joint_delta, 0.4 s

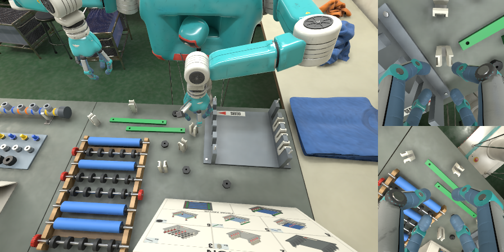R joints 79 84 -52 125 109 -99 -28, 359 -309 1015, 0 0 -100, 0 100 0, 41, tips 0 -27 123, 27 0 123, 0 27 123, -27 0 123. L joints 95 28 -86 96 -86 77 12, 411 17 868, 0 0 -100, 27 -96 0, 41, tips 0 28 124, 27 0 123, 0 -27 123, -27 0 123. Torso joints 382. Base. Camera 823 50 1417, -56 -8 -83, -11 99 -3

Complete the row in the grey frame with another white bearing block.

R500500500500500500500501t500500500i500500500m500500500r500500500 L501483501481499499503501t500501500i500500500m500500500r499500500 B500500500
